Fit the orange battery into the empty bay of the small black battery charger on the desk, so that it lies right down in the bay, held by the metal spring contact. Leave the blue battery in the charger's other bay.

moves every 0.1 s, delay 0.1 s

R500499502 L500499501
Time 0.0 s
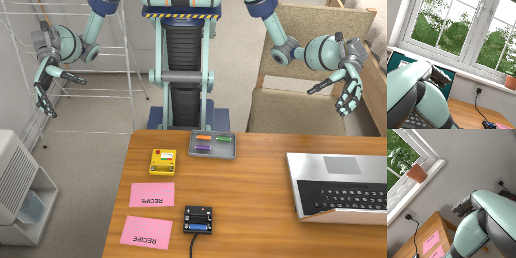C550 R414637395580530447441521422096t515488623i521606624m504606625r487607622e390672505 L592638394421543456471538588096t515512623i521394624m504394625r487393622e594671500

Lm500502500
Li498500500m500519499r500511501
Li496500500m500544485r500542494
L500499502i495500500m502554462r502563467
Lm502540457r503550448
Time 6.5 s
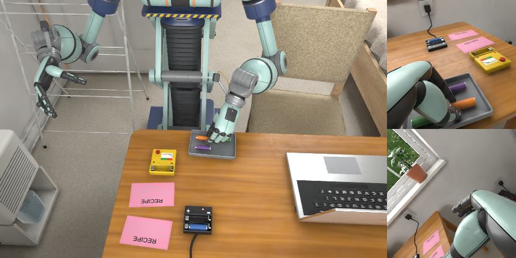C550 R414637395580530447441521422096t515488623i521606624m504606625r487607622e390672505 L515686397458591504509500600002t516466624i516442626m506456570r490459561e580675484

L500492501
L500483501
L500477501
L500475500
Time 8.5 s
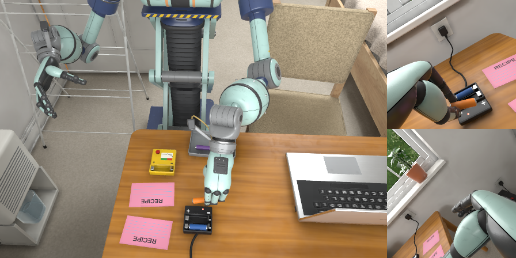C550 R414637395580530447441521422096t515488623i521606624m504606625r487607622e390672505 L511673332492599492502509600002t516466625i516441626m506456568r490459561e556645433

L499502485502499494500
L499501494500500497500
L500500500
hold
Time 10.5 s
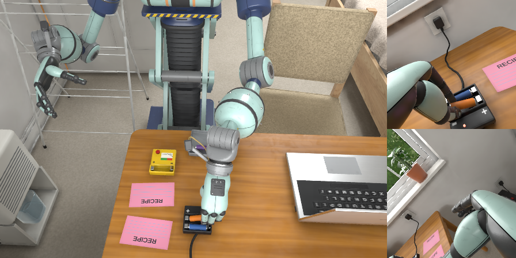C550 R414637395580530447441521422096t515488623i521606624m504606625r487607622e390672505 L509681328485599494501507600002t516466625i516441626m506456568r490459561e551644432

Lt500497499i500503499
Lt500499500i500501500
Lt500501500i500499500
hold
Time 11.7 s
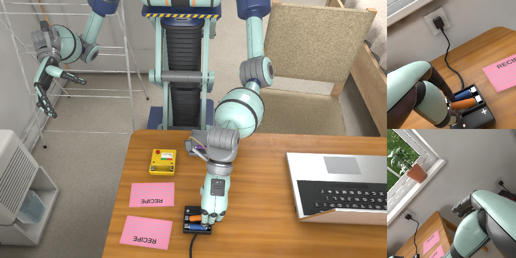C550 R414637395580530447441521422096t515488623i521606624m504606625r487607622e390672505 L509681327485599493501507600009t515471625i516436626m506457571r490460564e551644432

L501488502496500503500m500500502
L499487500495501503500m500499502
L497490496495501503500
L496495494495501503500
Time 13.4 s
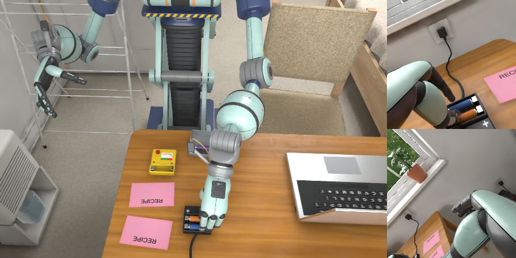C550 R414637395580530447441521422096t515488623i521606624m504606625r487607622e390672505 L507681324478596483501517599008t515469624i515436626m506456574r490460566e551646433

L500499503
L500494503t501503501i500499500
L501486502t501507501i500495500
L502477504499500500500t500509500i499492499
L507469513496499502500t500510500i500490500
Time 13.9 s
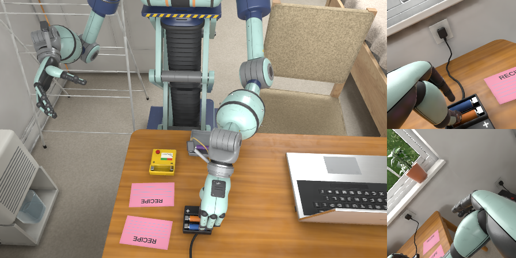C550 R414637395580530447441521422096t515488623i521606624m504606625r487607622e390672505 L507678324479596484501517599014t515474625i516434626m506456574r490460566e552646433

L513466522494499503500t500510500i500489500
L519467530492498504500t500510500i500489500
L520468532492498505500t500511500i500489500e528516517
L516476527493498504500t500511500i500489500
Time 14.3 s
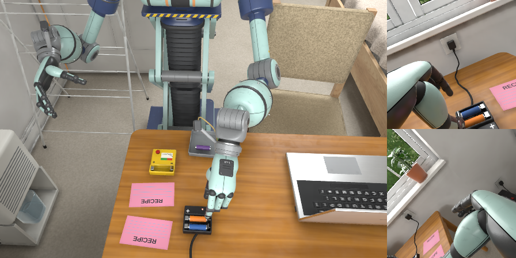C550 R414637395580530447441521422096t515488623i521606624m504606625r487607622e390672505 L513664333475593474498526596033t515486625i515420626m506456574r490460566e564654441

L510484517496499502500t500511500i500489500
L504492509498500501500t500511500i500489500
Lt500511500i500490500
Lt500511499i500490499
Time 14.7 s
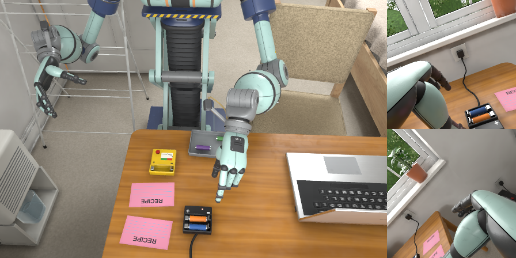C550 R414637395580530447441521422096t515488623i521606624m504606625r487607622e390673505 L516659338472591468496532595055t515501625i515405626m506456574r490460566e568656444

Lt500509498i500492498
Lt500506498
hold
hold
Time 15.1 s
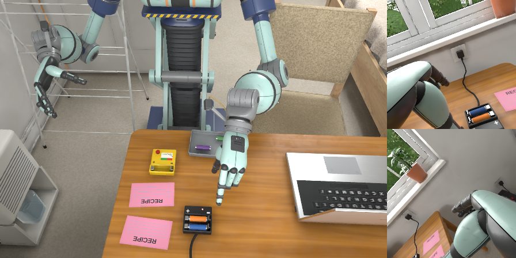C550 R414637395580530447441521422096t515488623i521606624m504606625r487607622e390673505 L517659338472591468496532595069t515511623i515397625m506456574r490460566e568656444

Li500497499
hold
hold
hold
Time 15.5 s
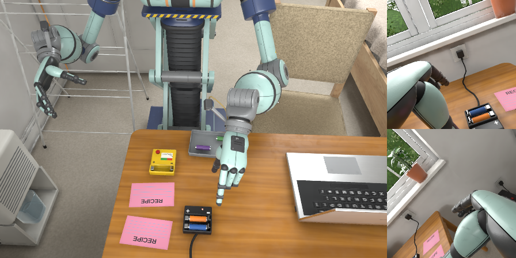C550 R414637395580530447441521422096t515488623i521606624m504606625r487607622e390673505 L517659338472591468496532595072t515512623i515395624m506456574r490460566e568656444

hold
hold
hold
hold
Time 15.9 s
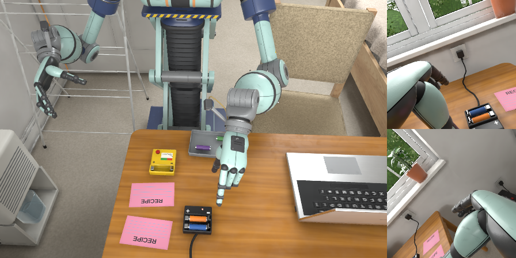C550 R414637395580530447441521422096t515488623i521606624m504606625r487607622e390673505 L517659338472591468496532595072t515512623i515394624m506456574r490460566e568656444

hold
hold
hold
hold
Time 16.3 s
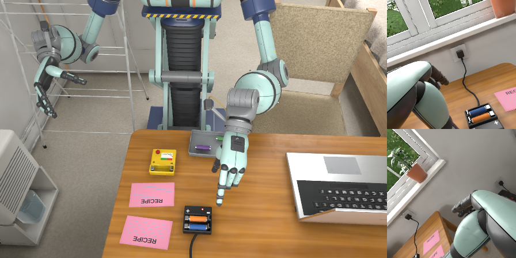C550 R414637395580530447441521422096t515488623i521606624m504606625r487607622e390673505 L517659338472591468496532595072t515512623i515394624m506456574r490460566e568656444

done
